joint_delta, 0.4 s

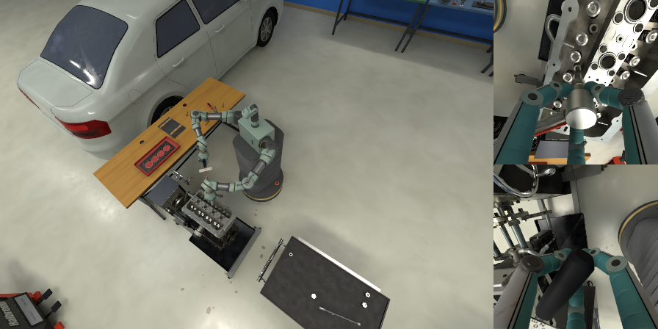R joints 105 40 -106 115 110 -89 -54, 503 -172 935, 24 2 -97, -89 40 -21, 6, tips 0 -12 147, 9 6 147, -9 6 146. L joints 91 24 -75 66 117 -121 -32, 657 198 982, 17 5 -98, 37 92 11, 15, tips 0 21 146, 12 -5 145, -12 -5 146. Torso joints 322. Base. Camera 682 889 2515, -25 -43 -87, -78 62 -9

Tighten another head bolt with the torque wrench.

R452468571247542479131494t500506497i499498499m500494499 L514500475495510518649511t501465477i470524470m526523475 B500500500
